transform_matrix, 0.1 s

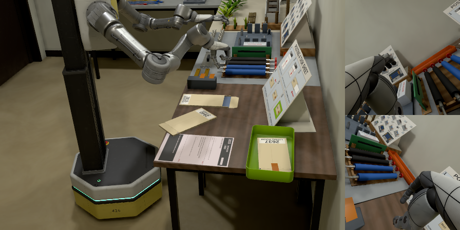R 640 -175 155, 13 3 -99, 92 37 14, 18, tips 15 27 134, 17 74 135, 7 47 80, -11 43 71. L 660 240 173, 47 -7 -88, -87 12 -47, 104, tips 6 39 115, 25 -142 112, 6 -143 112, -11 -143 108. Base. Camera 366 -2134 1000, 0 87 -49, 100 -4 -7
right matrix: -0.368 0.920 0.135 0.640 0.930 0.368 0.027 -0.175 -0.024 0.135 -0.991 0.155; gripper: 0.018; thumb: 0.015 0.027 0.134; index: 0.017 0.074 0.135; middle: 0.007 0.047 0.080; ring: -0.011 0.043 0.071
left matrix: -0.139 -0.874 0.466 0.660 -0.990 0.123 -0.065 0.240 0.000 -0.471 -0.882 0.173; gripper: 0.104; thumb: 0.006 0.039 0.115; index: 0.025 -0.142 0.112; middle: 0.006 -0.143 0.112; ring: -0.011 -0.143 0.108
base: 0.000 0.000 0.000

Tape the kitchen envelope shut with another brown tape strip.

right matrix: -0.496 0.865 -0.073 0.627 0.868 0.495 -0.031 -0.137 0.009 -0.078 -0.997 0.148; gripper: 0.017; thumb: 0.015 0.028 0.134; index: 0.016 0.075 0.135
left matrix: -0.140 -0.874 0.466 0.659 -0.990 0.122 -0.068 0.240 0.003 -0.471 -0.882 0.173; thumb: 0.006 0.040 0.115; index: 0.025 -0.142 0.111; ring: -0.011 -0.143 0.109
